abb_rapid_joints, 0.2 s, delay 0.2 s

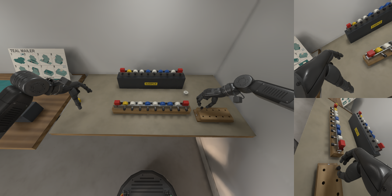R joints 91 64 -106 80 128 -51 -60, 497 -351 82, -4 3 -100, 51 86 1, 27, tips 15 26 124, 24 68 125, 7 68 125, -10 41 66, -22 39 60. L joints 32 64 -17 113 65 -74 33, 471 333 173, 0 -21 -98, -100 2 0, 96, tips 15 13 123, 24 -106 124, 6 -106 126, -10 -40 66, -21 -39 60. Torso joints 294. Base. Head 0 45. Camera 92 0 584, 68 0 -73, 0 -100 0
T_ROB_R: MoveAbsJ [91.0,64.5,-106.2,80.0,127.7,-51.4,-60.3], vmax, fine, tool0;
T_ROB_R: g_MoveTo 26.9;
T_ROB_R: Set_thumb [14.9,25.9,124.5];
T_ROB_R: Set_index [23.6,67.6,125.2];
T_ROB_R: Set_middle [6.6,68.0,124.8];
T_ROB_R: Set_ring [-10.1,40.5,66.0];
T_ROB_R: Set_little [-21.5,39.3,59.9];
T_ROB_L: MoveAbsJ [31.9,63.7,-16.9,112.8,64.7,-74.3,32.6], vmax, fine, tool0;
T_ROB_L: g_MoveTo 96.0;
T_ROB_L: Set_thumb [15.2,12.6,122.9];
T_ROB_L: Set_index [23.7,-106.2,124.1];
T_ROB_L: Set_middle [6.3,-106.2,125.6];
T_ROB_L: Set_ring [-10.2,-40.0,66.0];
T_ROB_L: Set_little [-21.1,-39.4,59.7];
Set_torso [294.1];
Set_base [0.0,0.0,0.0];
Set_head [-0.1,44.9];

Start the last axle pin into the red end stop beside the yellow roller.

T_ROB_R: MoveAbsJ [89.5,63.9,-106.1,79.2,128.0,-50.8,-61.0], vmax, fine, tool0;
T_ROB_R: g_MoveTo 17.4;
T_ROB_R: Set_thumb [14.9,30.9,124.4];
T_ROB_R: Set_index [23.6,63.6,125.1];
T_ROB_R: Set_middle [6.6,64.0,124.8];
T_ROB_R: Set_ring [-10.1,40.6,65.5];
T_ROB_R: Set_little [-21.3,39.3,60.0];
T_ROB_L: Set_thumb [15.1,12.0,123.4];
T_ROB_L: Set_index [23.8,-106.2,124.1];
T_ROB_L: Set_middle [6.2,-106.4,125.5];
T_ROB_L: Set_ring [-10.2,-39.9,65.9];
T_ROB_L: Set_little [-20.8,-39.4,59.8];
Set_base [0.0,0.1,0.0];
